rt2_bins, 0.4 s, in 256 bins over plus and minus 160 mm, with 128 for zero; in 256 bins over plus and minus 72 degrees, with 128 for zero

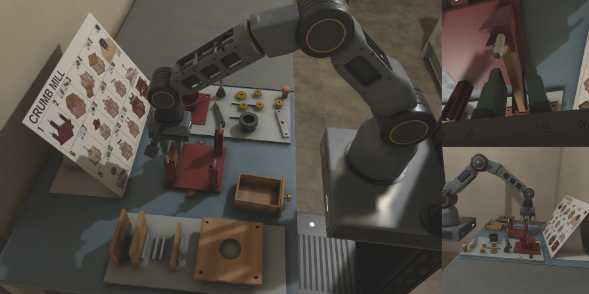R 580 45 88, 1 0 -100, 100 1 1, 26. Base. Camera 399 614 782, 7 -64 -77, -99 -12 2

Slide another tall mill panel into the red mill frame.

0 133 164 170 128 128 128 183 128 128 128
